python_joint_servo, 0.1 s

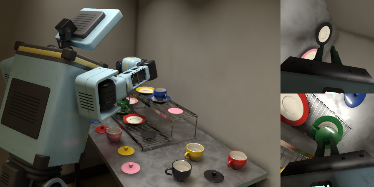R joints 120 6 -102 72 99 -82 45, 546 3 132, 1 -1 -100, -34 94 -1, 18. L joints 124 32 -125 80 45 -36 -7, 739 247 128, 78 0 -62, 62 0 78, 23. Torso joints 435. Base. Camera -662 -858 666, 81 49 -32, 53 -85 3
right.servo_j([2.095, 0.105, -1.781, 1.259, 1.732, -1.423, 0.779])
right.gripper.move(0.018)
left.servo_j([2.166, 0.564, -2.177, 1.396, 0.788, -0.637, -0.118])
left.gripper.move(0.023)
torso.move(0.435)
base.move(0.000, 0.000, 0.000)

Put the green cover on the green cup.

right.servo_j([2.091, 0.105, -1.782, 1.258, 1.729, -1.421, 0.779])
right.gripper.move(0.034)
